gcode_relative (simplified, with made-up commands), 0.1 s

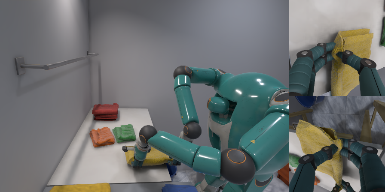R 372 45 826, 18 -37 -91, -1 92 -38, 0, tips 0 -5 143, 12 10 145, -12 12 146. L 553 50 828, 15 -45 -88, -1 -89 45, 0, tips 0 7 143, 12 -9 145, -12 -8 145. Base. Camera 617 697 1356, -13 -95 -29, -99 11 6

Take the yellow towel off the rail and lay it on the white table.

T1 G91 G1 X-0.3 Y7.1 Z-2.4
T2 G91 G1 X0.3 Y6.1 Z-2.8 A0.0 B0.0 C0.0 S0.6
